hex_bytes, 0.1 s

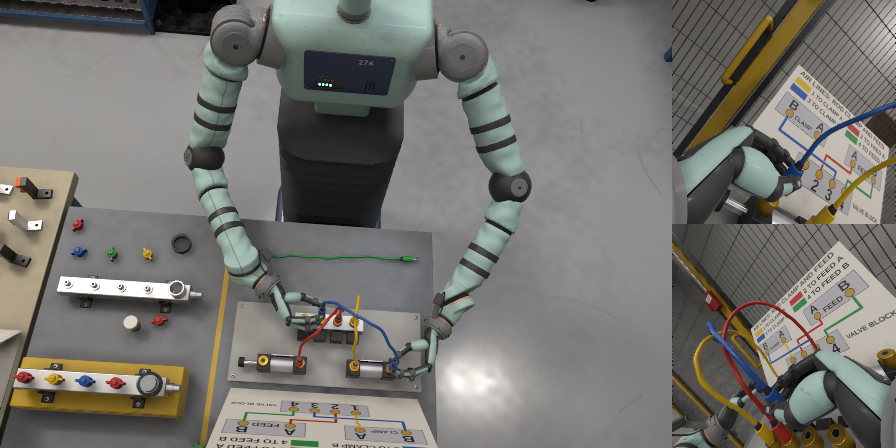R 36 1144 313, 100 5 -5, -5 -1 -100, 10, tips 13 26 104, 19 48 106, 4 49 105. L 201 1170 206, -95 5 -29, -29 0 96, 10, tips 13 -28 104, 18 -51 105, 4 -51 105. Base. Camera 2120, 6 91 41, 100 -6 0

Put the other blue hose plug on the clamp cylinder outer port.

8067F98027EC806804FFF800800800800800800800800800800800800800800800FFF800800800800800800800800800800800800
